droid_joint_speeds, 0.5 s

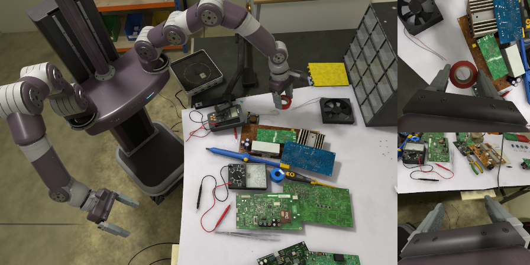R joints 32 16 34 104 96 42 12, 503 -291 912, 69 35 -63, 64 -71 31, 94. L joints 31 56 -14 88 18 34 137, 559 442 868, 33 0 -94, 3 -100 1, 61. Torso joints 625. Camera 856 -207 1777, -42 29 -86, 69 72 -9

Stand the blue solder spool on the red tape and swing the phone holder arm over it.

[0.00, 0.00, 0.00, 0.00, 0.00, 0.00, 0.00, 0.00, 0.09, 0.42, 0.08, -0.39, 0.05, -0.10, -0.03, 0.46, 0.000]
